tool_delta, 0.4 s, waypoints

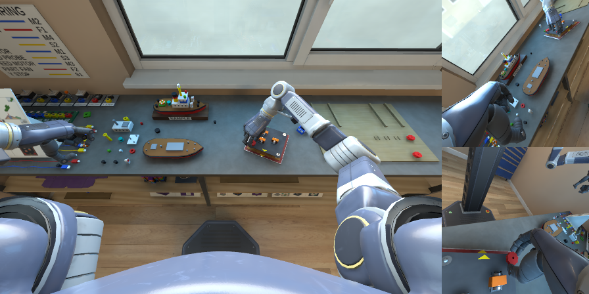R 147 577 397, 0 100 0, -81 0 -59, 24, tips 14 28 124, 24 68 125, 6 67 125, -10 40 64, -22 39 58. L -419 400 241, 1 100 0, -48 0 -88, 21, tips 17 -22 107, 17 -72 108, 6 -43 74, -10 -40 66, -21 -39 60. Base. Head 0 57. Camera 632, 0 84 54, 100 0 0

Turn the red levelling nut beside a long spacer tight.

R502501500501500604484t503510498i499495499m500494499r500500497l501501497 L501500499500500500501t500500500i500500500m500500501r500500500l500501499 B500500500
